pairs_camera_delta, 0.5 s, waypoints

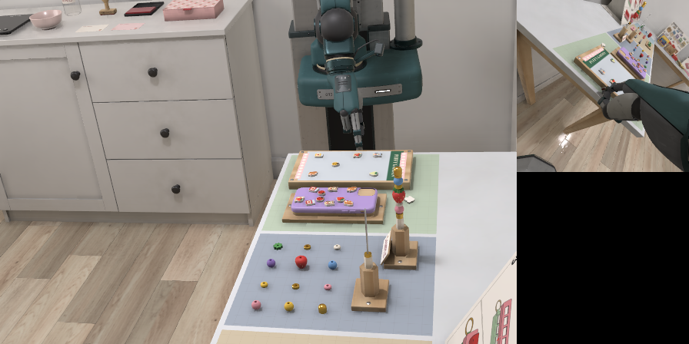R 208 -81 1642, 20 81 55, -14 58 -80, 0, tips 32 79 94, 29 110 121, 6 40 64. Camera 733, -12 -88 -46

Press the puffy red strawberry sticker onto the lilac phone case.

position x=-14 y=+2 z=+1 rotation rx=-0.2 ry=+2.0 rz=+0.9 thumb thumb_x=+0 thumb_y=+0 thumb_z=+0 index index_x=+0 index_y=+0 index_z=-1 middle middle_x=+0 middle_y=-1 middle_z=+0
